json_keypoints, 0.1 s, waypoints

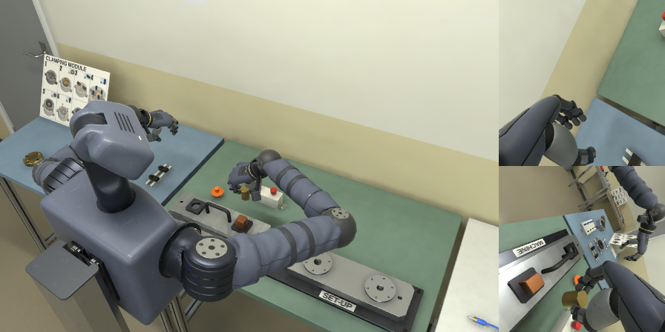R 509 38 1036, 33 10 -94, -34 94 -2, 23, tips 16 30 123, 24 67 125, 6 68 125, -10 43 56, -22 42 51. L 569 454 1053, 21 27 -94, -94 32 -12, 44, tips 15 -17 125, 21 -77 126, 4 -77 126, -13 -77 122, -28 -79 109. Camera -287 -642 2078, 58 47 -67, 59 -80 -6
{"right": {"points": [469.3, 25.7, 1148.8, 515.9, 17.9, 1036.4, 501.6, 58.0, 1035.8], "thumb": [15.7, 30.0, 123.4], "index": [23.6, 67.2, 124.9], "middle": [6.1, 68.0, 124.6], "ring": [-10.1, 42.5, 55.9], "little": [-21.8, 41.6, 51.0]}, "left": {"points": [543.9, 421.1, 1165.7, 538.4, 463.9, 1049.2, 599.0, 443.6, 1056.7], "thumb": [14.5, -17.3, 124.5], "index": [21.3, -76.6, 125.9], "middle": [4.4, -76.9, 125.7], "ring": [-12.6, -77.0, 121.8], "little": [-28.0, -79.0, 109.2]}}

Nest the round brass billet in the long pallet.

{"right": {"points": [433.0, 113.5, 1148.1, 473.3, 128.2, 1035.2, 454.6, 149.7, 1034.9], "thumb": [15.7, 46.0, 118.4], "index": [22.3, 59.1, 122.6], "middle": [5.7, 59.7, 122.0], "ring": [-10.6, 42.1, 56.3], "little": [-21.4, 41.6, 51.0]}, "left": {"points": [543.2, 421.6, 1166.3, 537.9, 464.1, 1049.6, 598.5, 442.9, 1057.1], "thumb": [14.8, -17.9, 124.5], "index": [21.3, -76.8, 125.9], "middle": [3.5, -76.1, 125.7], "ring": [-12.6, -76.7, 121.9], "little": [-27.9, -79.2, 109.1]}}
